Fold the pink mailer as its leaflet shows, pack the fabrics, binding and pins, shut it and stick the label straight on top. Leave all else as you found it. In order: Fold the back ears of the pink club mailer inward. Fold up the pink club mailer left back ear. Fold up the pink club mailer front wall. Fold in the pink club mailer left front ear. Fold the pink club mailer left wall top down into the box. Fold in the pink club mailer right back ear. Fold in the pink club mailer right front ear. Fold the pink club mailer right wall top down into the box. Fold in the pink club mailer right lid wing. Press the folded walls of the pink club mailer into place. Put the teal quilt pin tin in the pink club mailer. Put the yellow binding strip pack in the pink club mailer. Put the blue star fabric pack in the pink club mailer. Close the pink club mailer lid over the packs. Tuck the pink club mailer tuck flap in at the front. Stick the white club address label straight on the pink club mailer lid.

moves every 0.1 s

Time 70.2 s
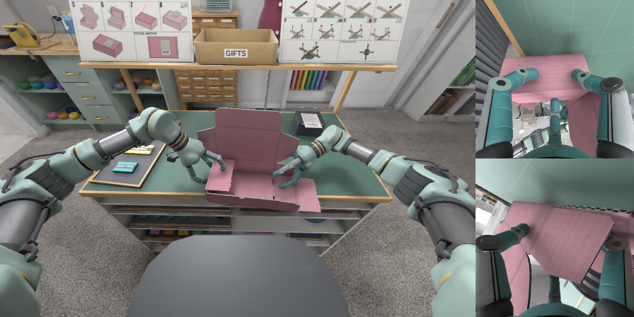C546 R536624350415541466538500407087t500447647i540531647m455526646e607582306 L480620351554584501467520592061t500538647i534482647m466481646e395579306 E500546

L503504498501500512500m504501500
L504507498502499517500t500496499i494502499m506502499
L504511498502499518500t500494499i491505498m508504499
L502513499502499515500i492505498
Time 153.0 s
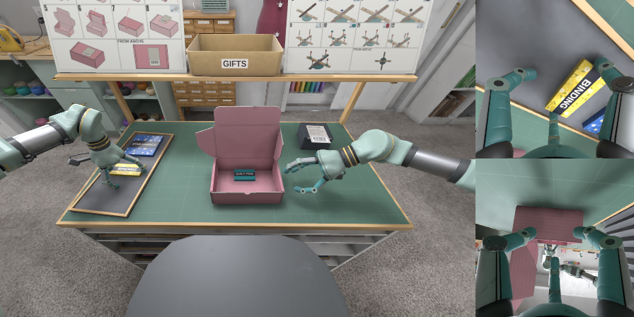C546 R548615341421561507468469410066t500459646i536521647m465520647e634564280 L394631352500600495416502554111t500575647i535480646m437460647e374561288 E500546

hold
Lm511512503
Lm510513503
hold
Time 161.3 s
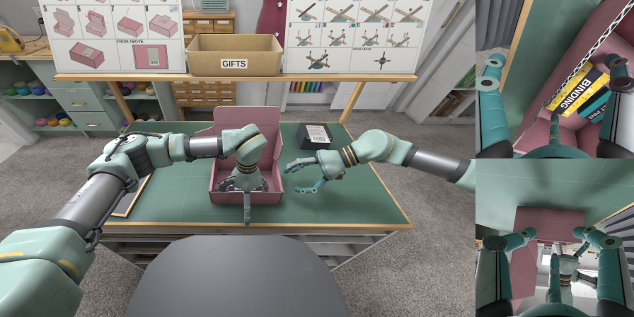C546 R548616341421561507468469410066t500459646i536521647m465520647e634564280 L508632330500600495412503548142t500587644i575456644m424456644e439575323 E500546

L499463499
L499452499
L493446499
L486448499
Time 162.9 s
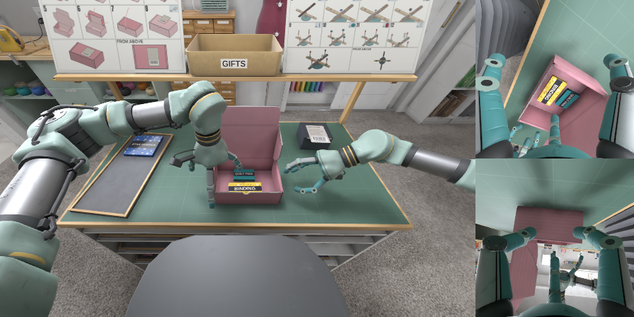C546 R548616341421561507468469410066t500459646i536521647m465520647e634564280 L481607331500600495413502549142t500587644i575456644m425456644e416557320 E500546

L428499504501501500500t500501500
L428499504501502500500t500502500i501499499
L429499506t500501500m499500500
L428500509501502501500
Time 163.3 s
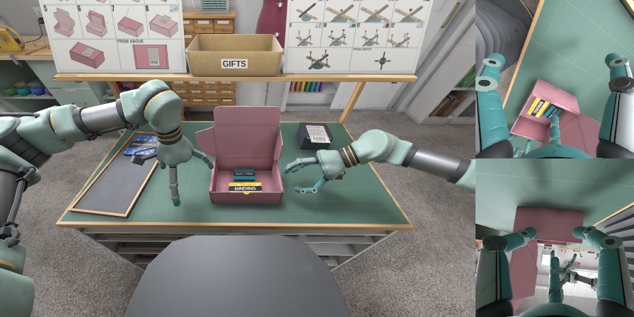C546 R548616341421561507468469410066t500459646i536521647m465520647e634564280 L458607333500600496414502550142t500589643i576456643m424456643e395556310 E500546

L430502515
L431503520501501501500t500501499i501500499m499500499
L433505524501501500500
L434505527502501500500i501499499m499499499
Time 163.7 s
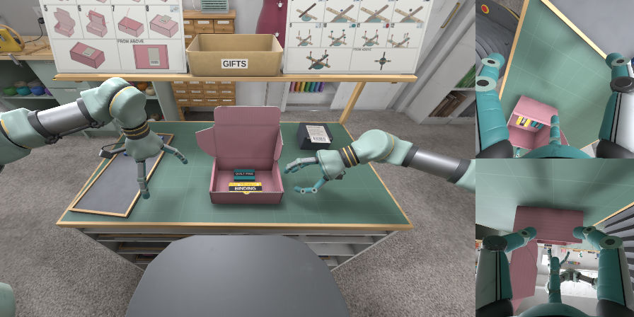C546 R548616341421561507468469410066t500459646i536521647m465520647e634564280 L438608339500600497414502552142t500589643i577456643m423456643e382554298 E500546

L435506529i501499499
L435506530502502501500
L436507531
L438509533t500501499i501500499m499500499
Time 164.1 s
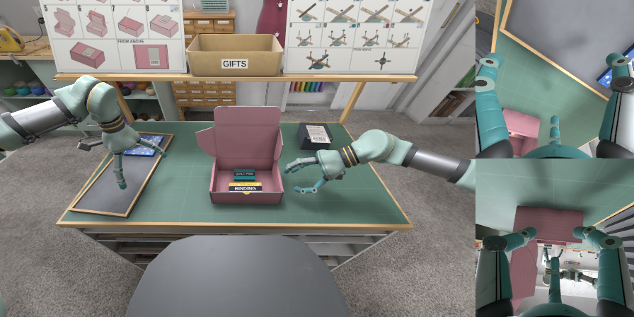C546 R548616341421561507468469410066t500459646i536521647m465520647e634564280 L414611351500600498415501553142t500589642i577455642m422455642e377553292 E500546

L445514539501501500500
L454520545502502500500i501500500
L466527551
L476530552
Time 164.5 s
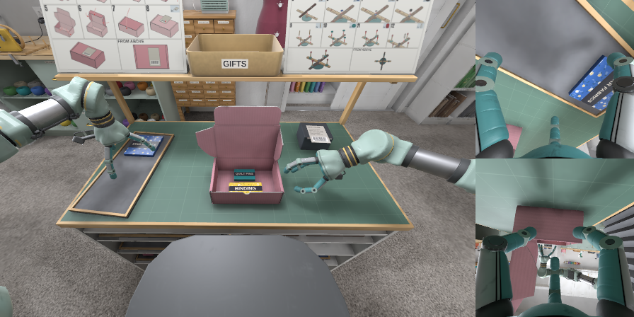C546 R548616341421561507468469410066t500459646i536521647m465520647e634564280 L399618366501600499416501555142t500590641i579455642m422455641e380555296 E500546

L486523538501500501500
L495512521
hold
L501499500
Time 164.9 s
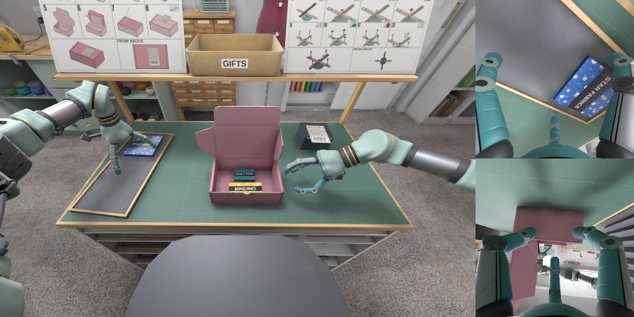C546 R548616341421561507468469410066t500459646i536521647m465520647e634564280 L397623373500600500416500554142t500590641i579455642m422455641e388558303 E500546

hold
hold
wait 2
L502499499
hold
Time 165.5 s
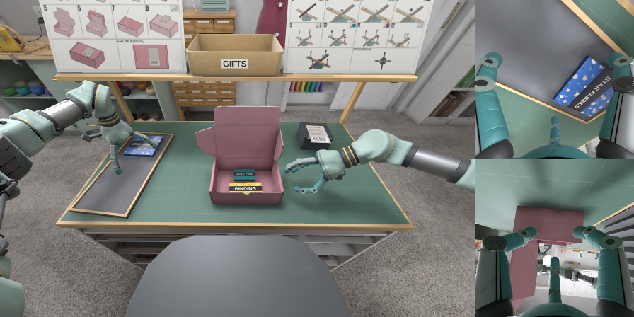C546 R548616341421561507468469410066t500459646i536521647m465520647e634564280 L397623373500600500416500554142t500590641i579455642m422455641e388558303 E500546

hold
hold
hold
L501504504t500498501i497502502m501500501
L501509510t500495503i492504504m506503503
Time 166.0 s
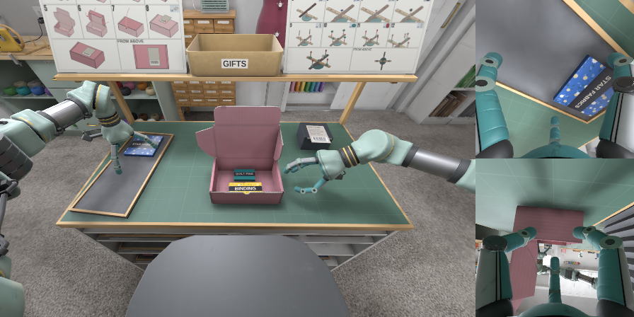C546 R548616341421561507468469410066t500459646i536521647m465520647e634564280 L397623374500600500416500554142t500590641i578455642m422455641e388558303 E500546

L502514515t500499501i498501501m500499500
L501515517t500497502i495503502m504502502
L501513514t500502500i503498499m499499500
L500511511t500501499
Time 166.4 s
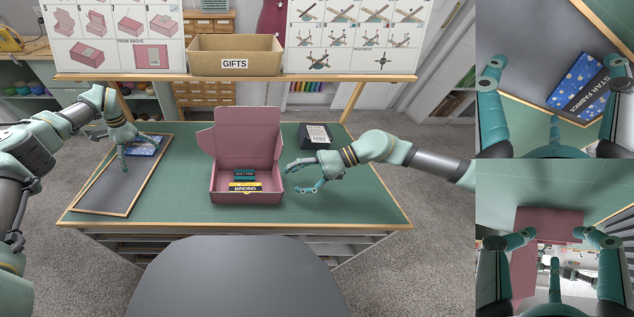C546 R548616341421561507468469410066t500459646i536521647m465520647e634564280 L398628379500600500416500554142t500587644i573458644m425456643e395561309 E500546

L500509509
L500509507i501499499
hold
hold
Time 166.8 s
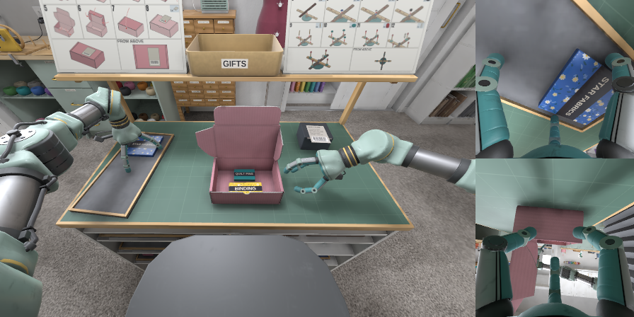C546 R548616341421561507468469410066t500459646i536521647m465520647e634564280 L397631382500600500416500554142t500589642i577456643m423455643e400563312 E500546

hold
L500499499t500496503i496503503m504502503
Lt500488505i490506504m510506504
Lt500489504i490506504m511507504
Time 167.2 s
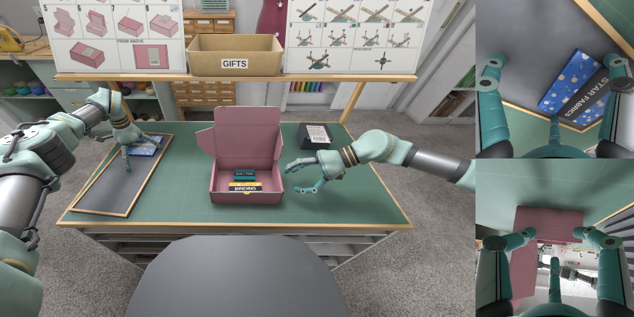C546 R548616341421561507468469410066t500459646i536521647m465520647e634564280 L397632383500600500416500554142t500587644i575457644m425456644e401563312 E500546

Lt500491502i491505502m510506502
Lt500507498i489507501m501501501
Li489506500
Lt500506498i489506500m499501501
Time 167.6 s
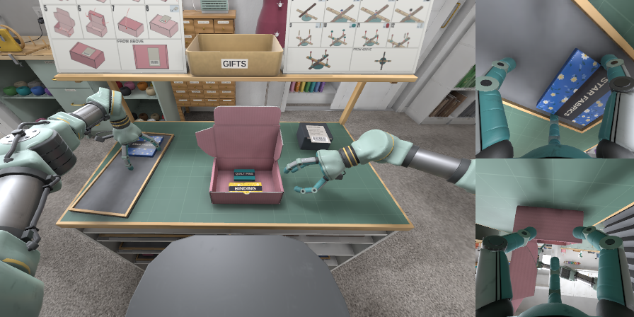C546 R548616341421561507468469410066t500459646i536521647m465520647e634564280 L397631383500600500416500554142t500585645i562464646m431459646e401563312 E500546

Li489506500
Li489507500
Li488507501
Li488507501
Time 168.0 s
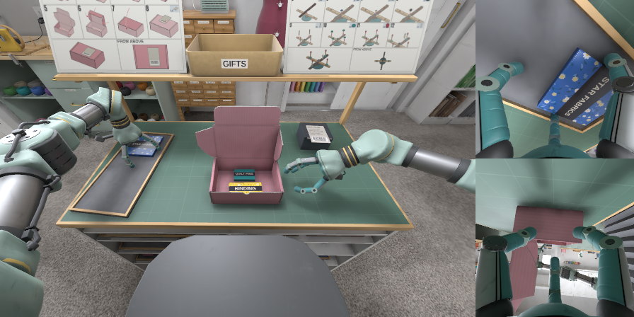C546 R548616341421561507468469410066t500459646i536521647m465520647e634564280 L397631383500600500416500554136t500587644i552470646m431460647e401563313 E500546

Li488507501
Li489506500
Li490506500
Li490506500
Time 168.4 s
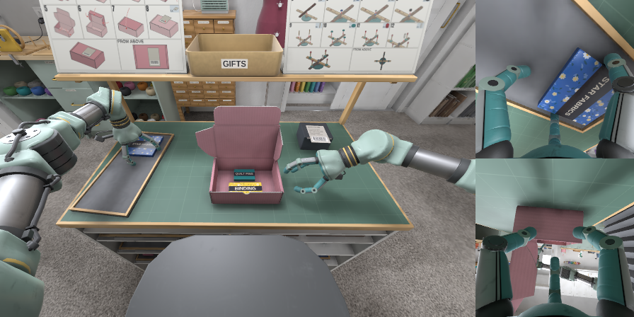C546 R548616341421561507468469410066t500459646i536521647m465520647e634564280 L397631383500600500416500554129t500587644i543475646m431460647e401563313 E500546

Lt500492503i498501500m502501501
Lt500486504i495503499m507505502
Lt500482505i491505499m513508504
Lt500485504i488507499m515510504
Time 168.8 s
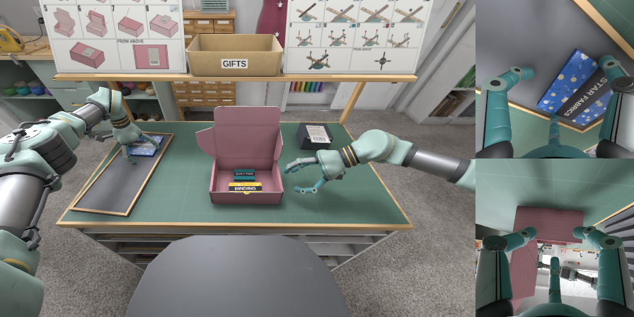C546 R548616341421561507468469410066t500459646i536521647m465520647e634564280 L397631383500600500416500554121t500581646i539477646m432459647e401563313 E500546

Lt500487503i492505499m514512504
hold
Lm510512504
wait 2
L500499496
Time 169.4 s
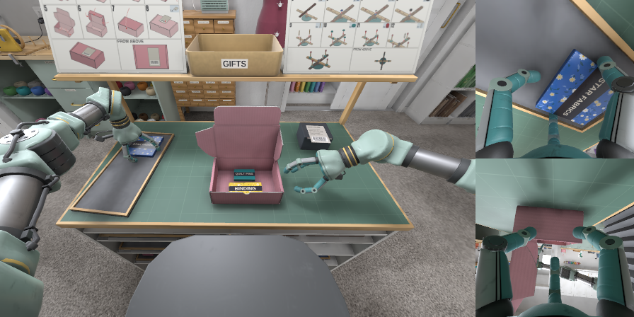C546 R548616341421561507468469410066t500459646i536521647m465520647e634564280 L397631383499600501416499554111t500579646i530483645m435458647e401563312 E500546

L500497494
L501493490t500489503m511513503
L501489486
L500486483
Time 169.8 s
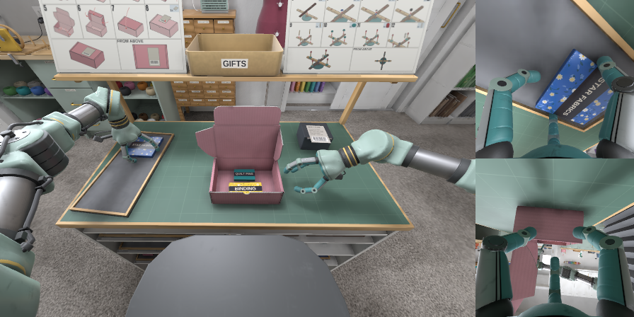C546 R548616341421561507468469410066t500459646i536521647m465520647e634564280 L398630381500600500416500554111t500579646i530483645m435458647e397562310 E500546

L500485481
L500485480
L500485481m510514504
L500485482
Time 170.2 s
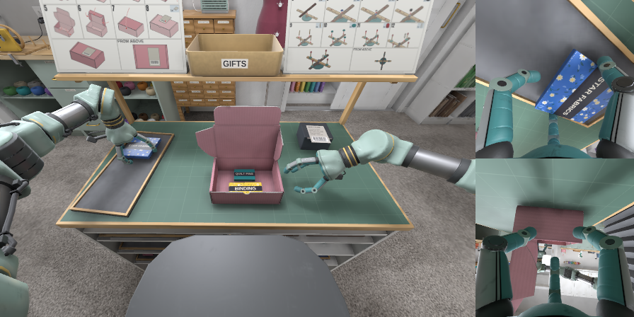C546 R548615341421561507468469410066t500459646i536521647m465520647e634564280 L398626375500600500416500554111t500579646i530483645m435458647e390560305 E500546

L500489487
hold
L500497496
hold
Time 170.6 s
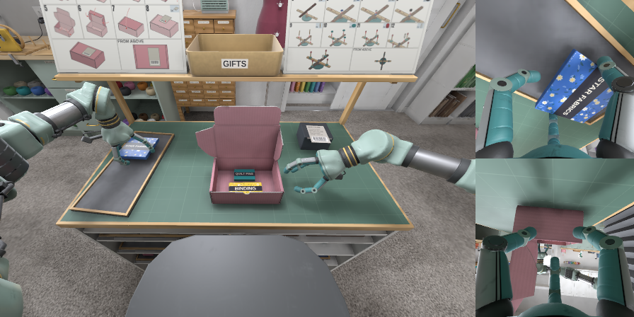C546 R548615341421561507468469410066t500459646i536521647m465520647e634564280 L397623372500600500416500554111t500579646i530483645m435458647e386558302 E500546

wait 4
L500498499m510515504
hold
hold
L506490483
L512482467
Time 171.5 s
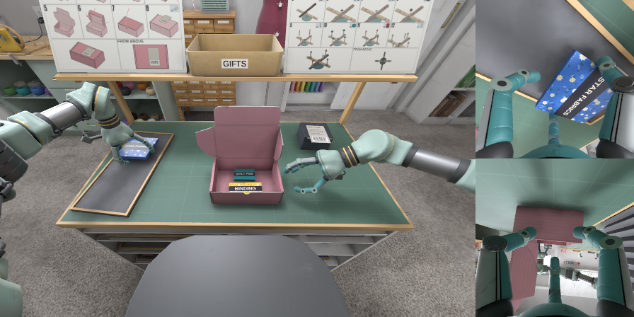C546 R548616341421561507468469410066t500459646i536521647m465520647e634564280 L398623371500600500416500554111t500579646i530483645m434459647e386558301 E500546

L518476453
L523475450500499500500
L529478451
L534480454
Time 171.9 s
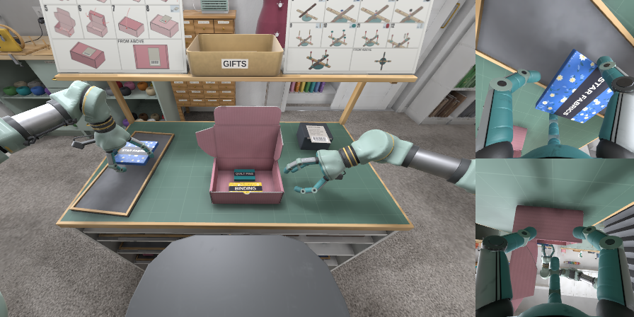C546 R548615341421561507468469410066t500459646i536521647m465520647e634564280 L404616358500600500416499554111t500579646i530483645m434459647e376555291 E500546

L537481456500499500500
L538482457500498500500
L539483457m511516504
L540484457499498499500
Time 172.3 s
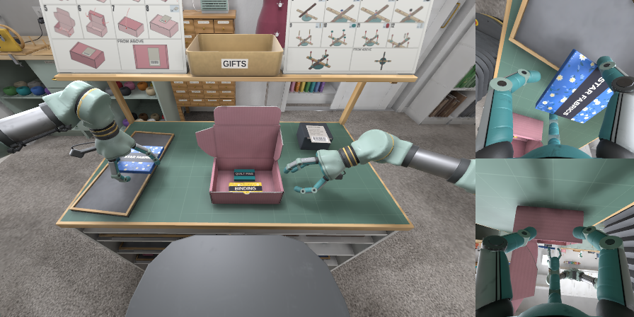C546 R548616341421561507468469410066t500459646i536521647m465520647e634564280 L417610342499600501415499552111t500579646i530483645m434459647e373553287 E500546

L543485460
L545486464499499499500
L550488471500499500500
L553491478500498500500
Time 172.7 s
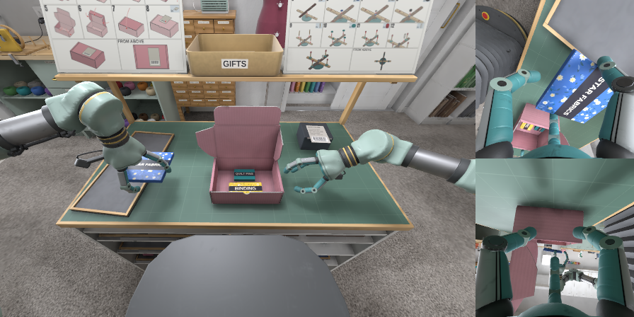C546 R548616341421561507468469410066t500459646i536521647m465520647e634564281 L432606330500600500414499551111t500579646i530483645m434459647e375553290 E500546

L556494487
L558496493
L559497498500499499500
L560498499
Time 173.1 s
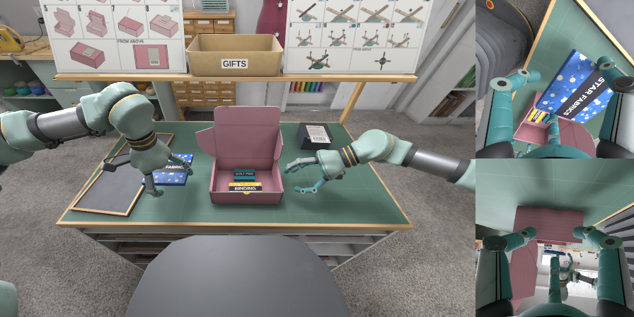C546 R548616341421561507468469410066t500459646i536521647m465520647e634564280 L450604327499600500413499550111t500579646i530483645m434459647e386554302 E500546

L559499500
L559499500
L559499501t500490503m513515504
L559499501
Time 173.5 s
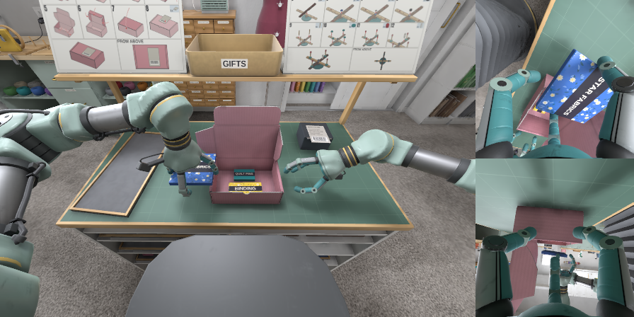C546 R548616341421561507468469410066t500459646i536521647m465520647e634564280 L470604327500600500413500549111t500579646i530483645m434459647e402555314 E500546

L559499501
L558500501
L558502503
L557505505
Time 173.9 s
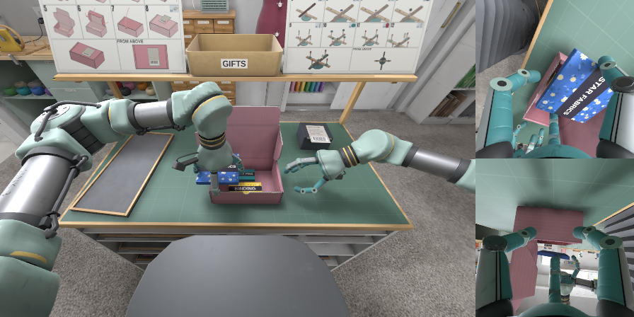C546 R548616341421561507468469410066t500459646i536521647m465520647e634564280 L487605328500600500413500549111t500580646i530483645m435460647e421555322 E500546

L556509508
L552511510
L537509508
hold
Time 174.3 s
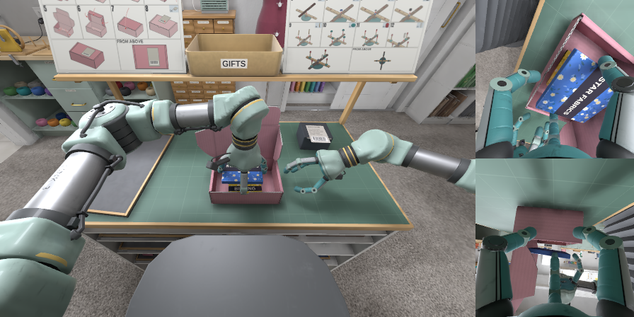C546 R548616341421561507468469410066t500459646i536521647m465520647e634564280 L507608331499600500413500549111t500580646i530483645m435460647e438557325 E500546

hold
hold
hold
hold
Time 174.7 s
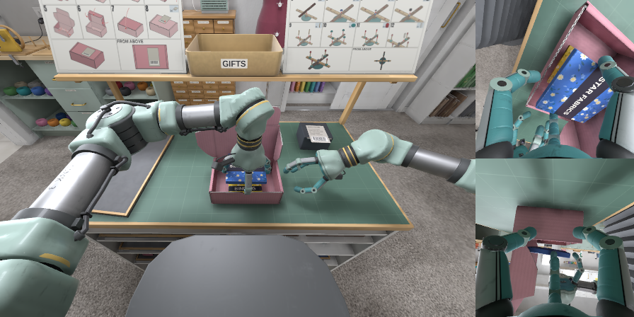C546 R548616341421561507468469410066t500459646i536521647m465520647e634564280 L509609332500600500413500549111t500580646i530483645m435460647e439558325 E500546

hold
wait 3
L498509499e500512499
L499519500
L499527500
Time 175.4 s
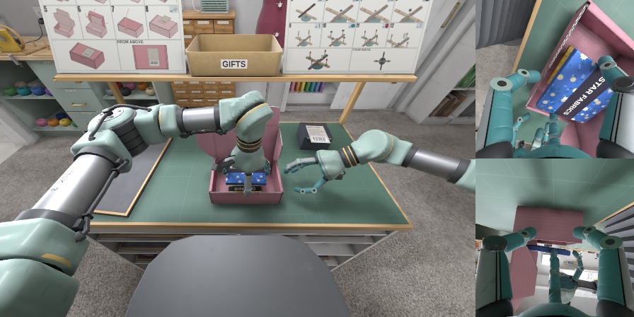C546 R548616341421561507468469410066t500459646i536521647m465520647e634564280 L508612332500600500413500549111t500580646i530483645m435460647e439561325 E500546

L499529500
L499529500
L499528500
L499524500
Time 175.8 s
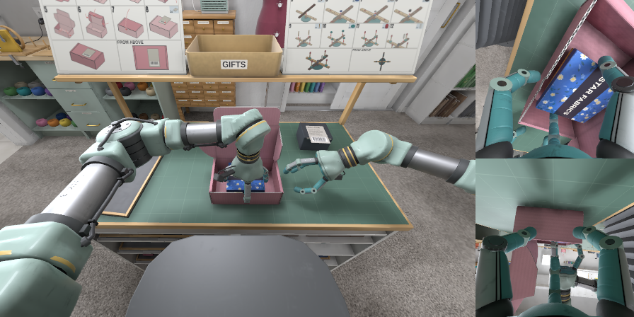C546 R548616341421561507468469410066t500459646i536521647m465520647e634565280 L508622332500600500413500549111t500580646i530483645m435460647e439568324 E500546

L499520500
L499516500
L499513500
L499508500
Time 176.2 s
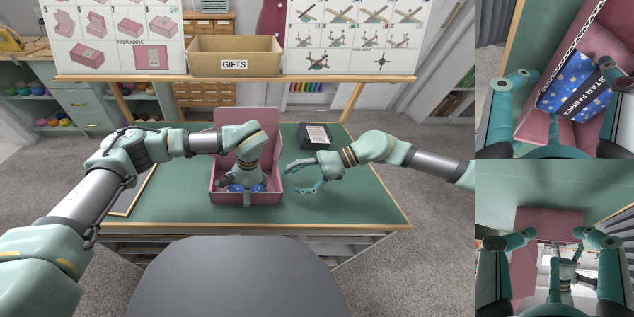C546 R548616341421561507468469410066t500459646i536521647m465520647e634565280 L508629332500600500413500549111t500580646i530483645m435460647e439572323 E500546

L499504499500499500500
hold
hold
hold
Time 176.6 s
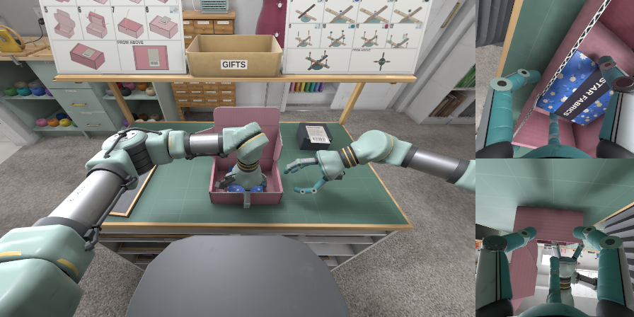C546 R548616341421561507468469410066t500459646i536521647m465520647e634565280 L508630333499600500413499549112t500580646i530483645m435459647e439573323 E500546

Lt500494502m506507502
Lt500499500m500500501
Lt500501500i501499500m499499500
Lt500503499i503498500m498499500
Lt500504499i504498500m497500499
Lt500504500i511493501m493498497
Lt500508498i526485502m483494490
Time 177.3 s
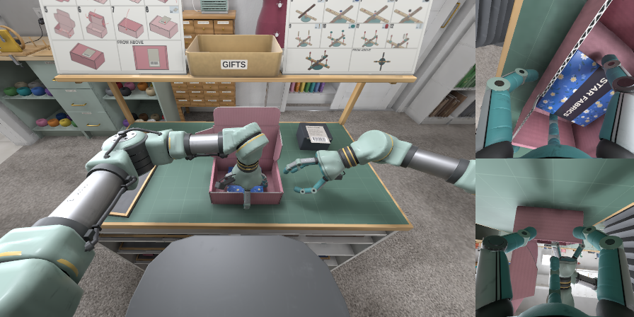C546 R548616341421561507468469410066t500459646i536521647m465520647e634565280 L508630332500600500413500549119t500584645i533481645m431457646e439573323 E500546

Lt500511494i538478500m478490485
Li536479496m484493489
Lt500502498i523487494m494497495
Lt500497502m502501501
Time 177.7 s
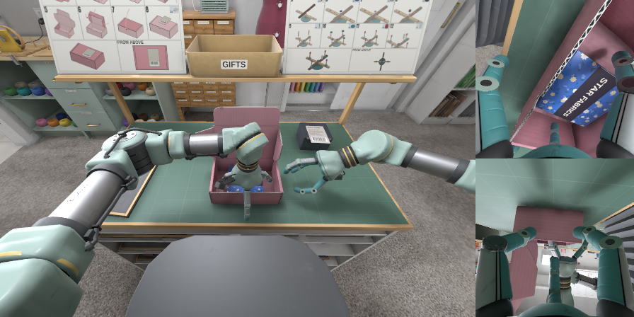C546 R548616341421561507468469410066t500459646i536521647m465520647e634565280 L508630333500600500413500549142t500595639i574457644m411449634e439573323 E500546

Lt500495503m505503504
Lm506503504
Lm506504505
Lt500499500m506504505
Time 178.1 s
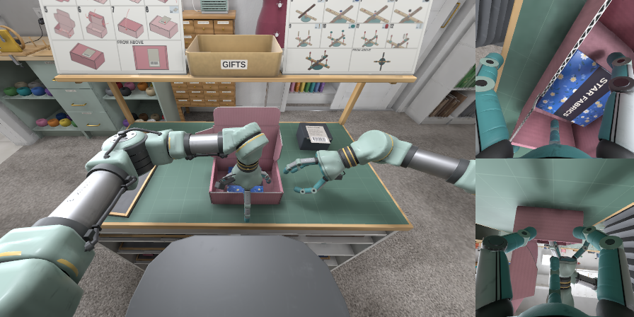C546 R548616341421561507468469410066t500459646i536521647m465520647e634565280 L508630333500600500413500549142t500590642i577455642m417452638e439573323 E500546

Lm505503504
L499494499
L499484499
L499471499
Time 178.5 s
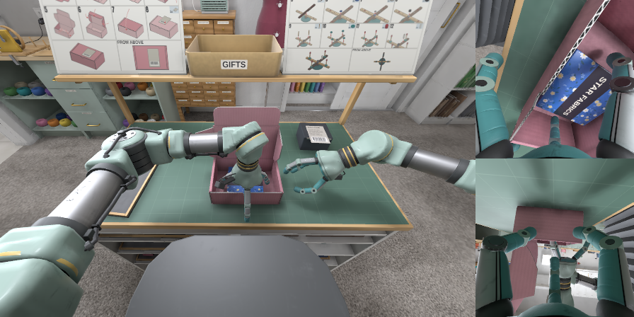C546 R548616341421561507468469410066t500459646i536521647m465520647e634565280 L508629333500600500413500549142t500590642i578455642m422455642e439572323 E500546

L499458499
L494452500
L484453500
L471462501
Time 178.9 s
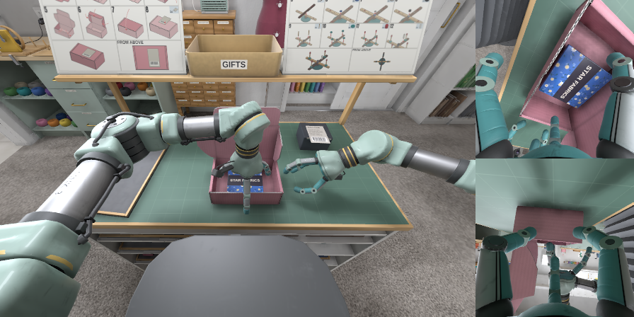C546 R548616341421561507468469410066t500459646i536521647m465520647e634565280 L508617333500600500413500549142t500590642i578455642m422455642e437562325 E500546

L458473502
L449481502
L445486503
L445487503
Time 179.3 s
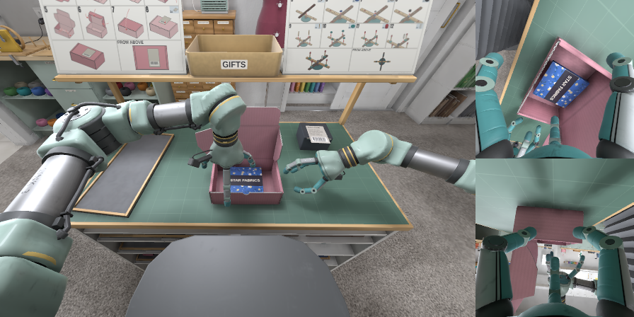C546 R548616341421561507468469410066t500459646i536521647m465520647e634565280 L492607334500600500413500549142t500590642i578455642m422455642e423557322 E500546

L445488503
L454489502
L471493500
L487496500
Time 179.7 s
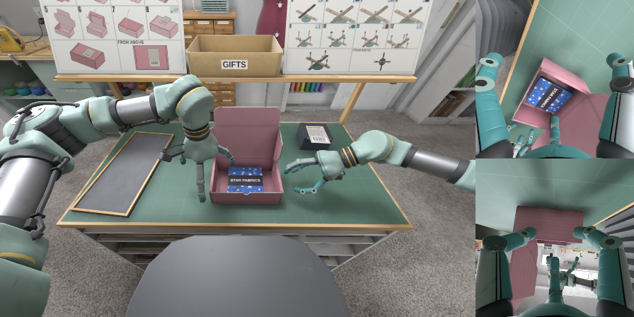C546 R548616341421561507468469410066t500459646i536521647m465520647e634565280 L477604335500600500413500549142t500590642i578455642m422455642e409554318 E500546

hold
L499499499
hold
hold
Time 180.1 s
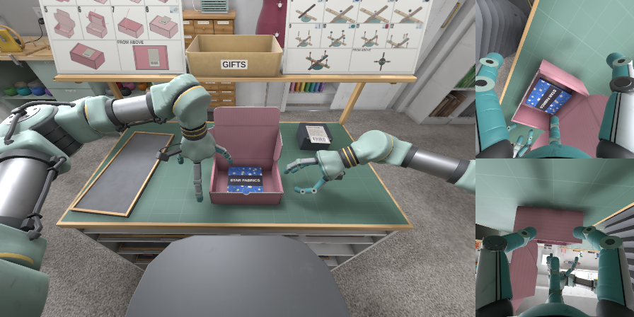C546 R548616341421561507468469410066t500459646i536521647m465520647e634565280 L476604335500600500413500549142t500590642i578455642m422455642e409554317 E500546

Lt500499501i499500501m501501501
Lt500496502i497502502m503502502
Lt500494504i495503504m505503504
Lt500493504i494503504m506503504
hold
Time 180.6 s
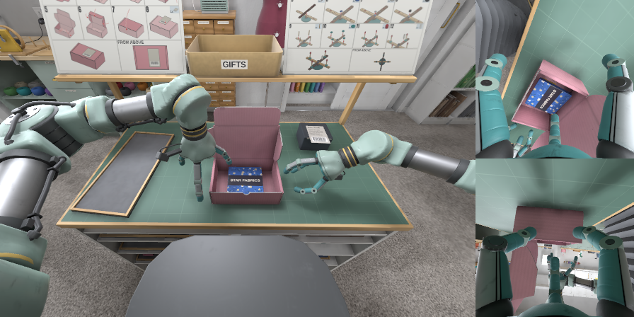C546 R548616341421561507468469410066t500459646i536521647m465520647e634565280 L476604335500600500413500549142t500584646i574457645m426457645e409554317 E500546

hold
hold
hold
L490495505500501497500i499501501m501501501
L482492510501502494500t500494502i492505503m508505503
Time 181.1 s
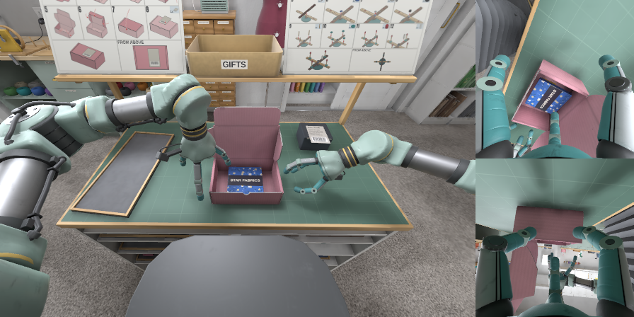C546 R548616341421561507468469410066t500459646i536521647m465520647e634565280 L476604335500600500413500549142t500582647i571459647m429459647e408554317 E500546

L479490512501503491500t500497500i497502500m503502500
L482490510502504489500t500495501i493504502m508504502
L487490508502504488500t500485503i480512504m521512504
R499497498501500499500t500502501i498499500m502499500 L490490508502504487500t500498499i499501499m501501499
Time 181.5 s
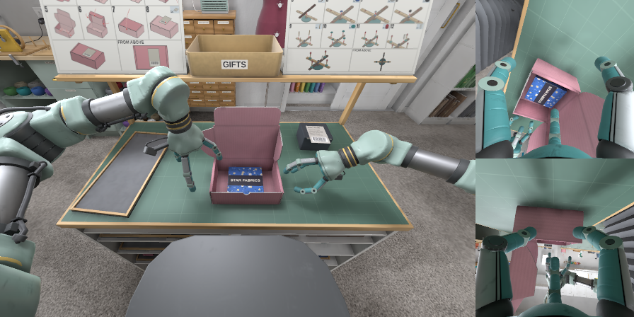C546 R548616341421561507468469410066t500459646i536521647m465520647e634565280 L471601339510600501415508552134t500576648i565463649m436463649e400555312 E500546

R499489491503499495500t500504500i494496499m506496499 L492490509502504487500t500501498m497498497
R497479484505498490500t500503500i497498500m503498500 L493490510502504487500t500504497i507496496m493496496
R491473480507496485500t500505499i494496499m506496499 L494489509503504487500t500498499
R484473480507496483500t500512497i486492496m514492496 L494489509503504487500t500494499i499501499m502501499
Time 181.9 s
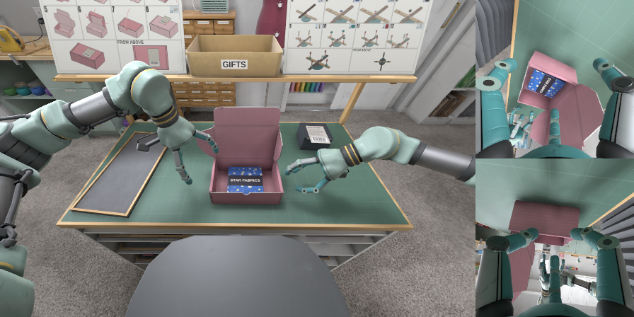C546 R547612337427568508467476409057t500463646i531518646m469518647e635560279 L469598342526596502420520557128t500572647i562464647m438464647e393558308 E500546

R474481487508496483500t500501500i498499500m502499500 L494489510503504487500i497501499m503502499
R466489493508496483500t500508498i490495497m510495497 L494489510502504487500t500495500i497502500m504502500
R462495499508496483500t500500502i503502502m497502502 L495489510502504487500i496502500m504502500
R460497501508496483500t500504500i495497499m505497499 L495489510502504488500i496502500m505503500
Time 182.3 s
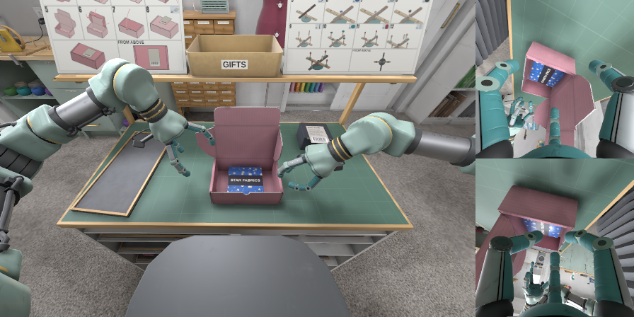C546 R538607334441580511469490406038t500471645i522513644m478513645e630553287 L467594346540591503427530561118t500566647i559466647m442466647e389562305 E500546

R460498501508496483500t500499501i502501502m497501502 L495490510502504488500t500499500i496502500
R460499501508496484500t500504499i495497499m505497499e455476545 L494490510502504487500t500498500i496502500m504503500
R460501502508496484500t500513496i485491494m515491494e451476544 L495490509502504487500t500497500i496502500m504502500
R462504504508496483500t500503501i498499501m502499501 L495489509502504487500t500493500i496502500m505503500
